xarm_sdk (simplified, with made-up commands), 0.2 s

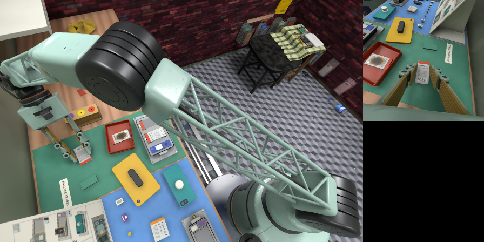R 567 655 31, -61 -10 -79, -16 99 0, 44. Camera 221 424 750, 38 -27 -89, -44 -89 8
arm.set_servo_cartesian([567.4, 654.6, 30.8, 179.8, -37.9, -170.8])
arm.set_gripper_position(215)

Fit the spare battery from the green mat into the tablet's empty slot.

arm.set_servo_cartesian([567.5, 654.6, 48.8, 179.8, -37.9, -170.8])
arm.set_gripper_position(173)
